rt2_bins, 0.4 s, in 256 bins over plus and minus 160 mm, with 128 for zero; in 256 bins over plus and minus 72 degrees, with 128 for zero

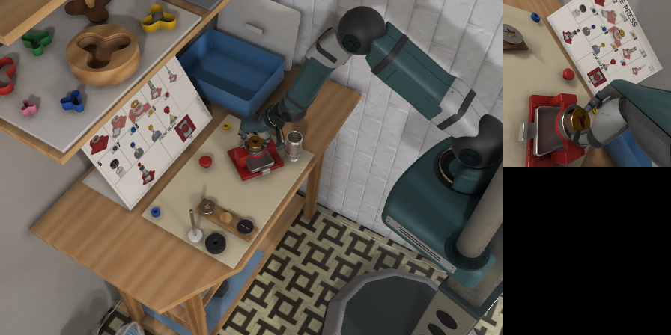R 609 131 100, 8 -16 -98, 90 44 0, 26, tips 15 18 124, 15 74 125, 6 45 63. Base. Camera -164 872 1426, 43 -40 -81, -69 -72 -1

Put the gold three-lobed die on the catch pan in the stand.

0 128 128 126 128 128 128 222 128 121 129 127 135 129 128 128 128 128 128 128
